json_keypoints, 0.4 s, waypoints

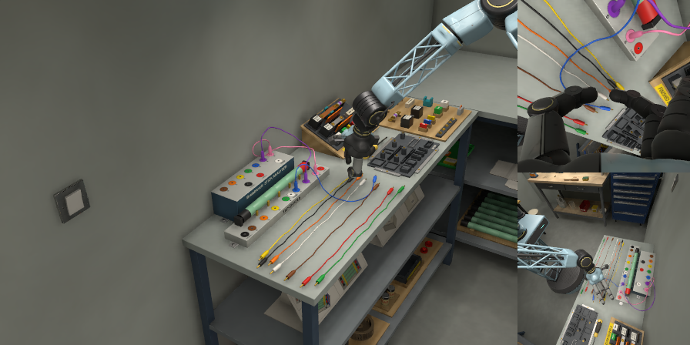R 763 -192 98, 31 -20 -93, 54 -77 34, 18, tips 0 -22 158, 30 125 157, 0 19 160, -30 125 157. Base. Camera 141 1331 1099, 46 -71 -52, -86 -51 -7
{"arm": {"points": [726.1, -168.2, 209.2, 752.7, -177.3, 91.0, 773.1, -206.7, 104.0], "thumb": [0.0, -22.1, 158.3], "index": [30.3, 124.6, 157.1], "middle": [0.0, 19.4, 160.1], "ring": [-30.3, 124.8, 156.7]}, "base": [0.0, 0.0, 0.000]}

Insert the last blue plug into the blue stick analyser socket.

{"arm": {"points": [716.3, -215.7, 204.8, 721.7, -219.0, 83.4, 753.2, -238.4, 91.3], "thumb": [0.0, -22.4, 158.8], "middle": [0.0, 20.0, 160.5], "ring": [-30.3, 124.2, 157.1]}, "base": [-0.1, 0.0, 0.000]}
